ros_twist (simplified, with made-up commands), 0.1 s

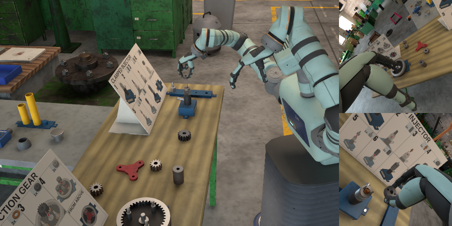R 512 -365 172, 0 0 -100, 91 -41 0, 12, tips 13 23 104, 13 57 105, 6 38 53. L 424 171 393, 0 0 -100, -100 0 0, 81, tips 13 10 103, 18 -89 104, 3 -90 105. Base. Camera 780 1052 880, -11 -84 -53, -99 16 -5

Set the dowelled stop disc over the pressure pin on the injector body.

right_twist: {linear: {x: 0.003, y: 0.080, z: -0.031}, angular: {x: 0.00, y: -0.06, z: -0.35}}
right_gripper: {position: 0.000}
right_thumb: {thumb_x: 0.000, thumb_y: 0.000, thumb_z: 0.000}
right_index: {index_x: 0.000, index_y: 0.000, index_z: 0.000}
right_middle: {middle_x: 0.000, middle_y: 0.000, middle_z: 0.000}
left_twist: {linear: {x: 0.001, y: 0.004, z: -0.001}, angular: {x: 0.00, y: 0.00, z: 0.00}}
left_gripper: {position: 0.081}
left_thumb: {thumb_x: 0.000, thumb_y: 0.000, thumb_z: 0.000}
left_index: {index_x: 0.000, index_y: 0.000, index_z: 0.000}
left_middle: {middle_x: 0.000, middle_y: 0.000, middle_z: 0.000}
cmd_vel: {linear: {x: 0.000, y: 0.000}, angular: {z: 0.00}}
